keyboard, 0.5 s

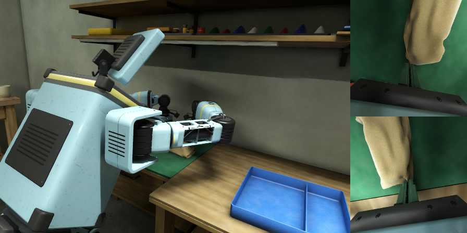R 126 465 1134, -8 100 -2, 56 7 83, 3. L -47 468 1261, 1 100 -7, -62 -5 -78, 2. Base. Camera 513, 1 27 96, 100 -5 0

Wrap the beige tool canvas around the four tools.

R> a6 r25 s11 z2 L> a6 r24 s11 z3
